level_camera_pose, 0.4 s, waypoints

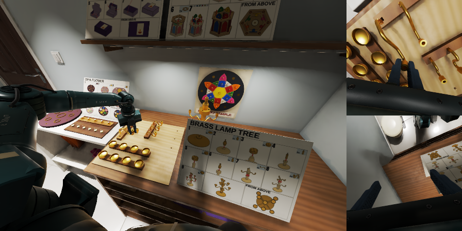R 498 138 32, 0 100 -1, -91 0 42, 110. L -232 456 491, -4 100 2, 87 3 48, 15. Base. Head 25 35. Camera 554, 0 57 82, 100 0 0
R625534258500600499409500542110 L442614373496600502587503548015 B500500500 E500500

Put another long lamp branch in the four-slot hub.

L470586362497600501595502531000 E499500
